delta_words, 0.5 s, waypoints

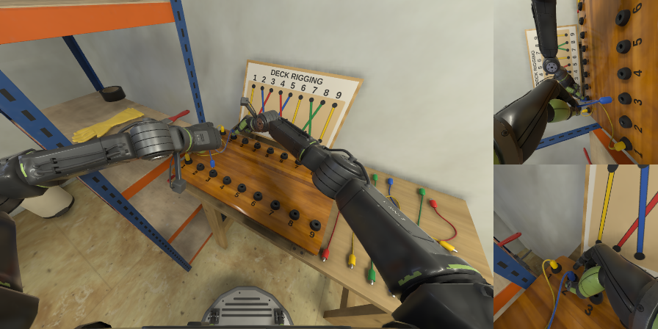R -50 437 633, -70 70 12, 20 3 98, 15, tips 18 26 125, 15 68 125, 7 44 66, -10 41 59, -21 40 53. L -126 343 416, -24 68 69, -94 1 -33, 0, tips 11 -46 124, 17 -52 126, 6 -46 63, -10 -43 56, -22 -42 51. Base. Head 0 46. Camera 526, 0 72 69, 100 0 0

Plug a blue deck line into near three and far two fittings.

R right 32 up 36 near 60 tipaway 0 open 1t498500500i499500500m499499508r500499507l501499505 L left 3 down 6 away 1 tipaway 0t509460478i508537476m500501500r500501501l501501501 B500500500
